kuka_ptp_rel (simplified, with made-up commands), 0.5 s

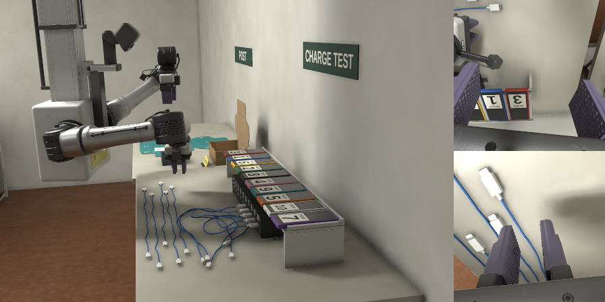R joints 99 12 -99 114 -87 74 14, 379 60 91, 1 11 -99, 100 -4 0, 25. L joints 122 51 -79 124 128 -107 81, 330 207 347, 0 0 -100, 0 100 0, 94. Torso joints 257. Base. Camera 685 -1866 613, -6 97 -23, 100 5 -3

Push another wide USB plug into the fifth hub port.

R: PTP_REL {A1 -1.24, A2 -8.30, A3 1.22, A4 -1.71, A5 0.21, A6 0.04, A7 -6.53}
